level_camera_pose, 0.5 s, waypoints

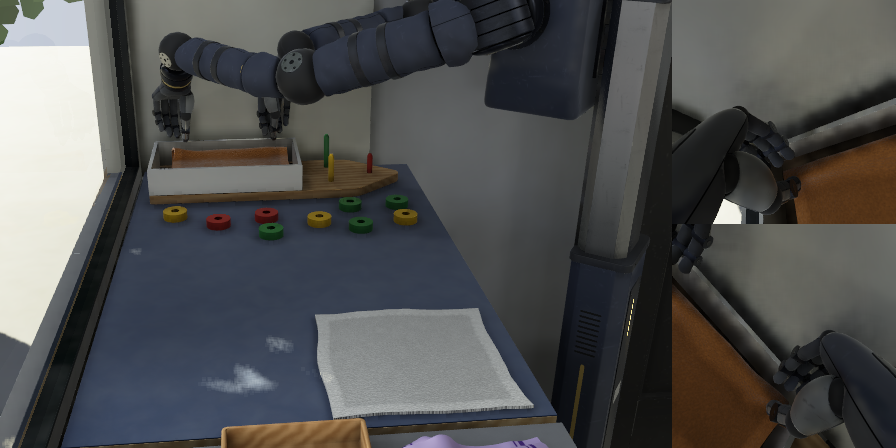R -137 503 1651, -2 100 -1, -42 0 91, 18, tips 15 31 124, 21 64 125, 4 64 125, -12 63 122, -28 66 110. L -320 502 1629, 2 100 0, 36 0 -93, 18, tips 15 -31 124, 21 -64 125, 4 -64 125, -12 -64 121, -28 -66 109. Base. Camera 1544, 0 40 92, 100 -1 0
R466626663498600499458500591018t500500500i500500500m500500500r500500500l500500500 L420625657502600500536500407018t500500500i500500500m500500500r500500500l500500500 B500500500

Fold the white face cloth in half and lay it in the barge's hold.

R468611648498600499458500591020t500499500r500502500l500501500 L421611642502600500532500405020t500502500i500501500m500499500r500499500l500499500
